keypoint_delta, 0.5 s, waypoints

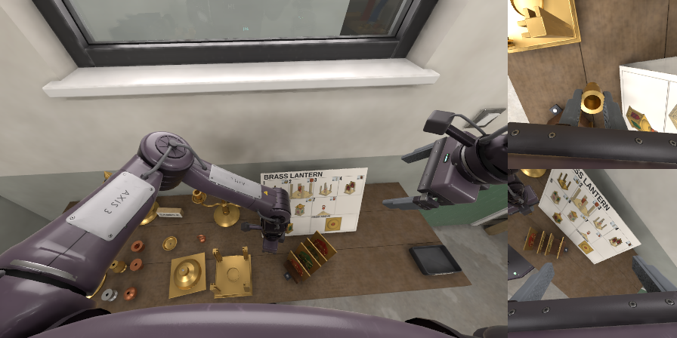R 313 313 232, -10 90 42, 55 -30 78, 110. L 57 709 226, 0 100 0, 17 0 99, 28. Base. Camera 1605, 0 77 64, 100 0 0

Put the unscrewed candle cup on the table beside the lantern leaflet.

R499500500501500501501500501 L501545497499500472501500528
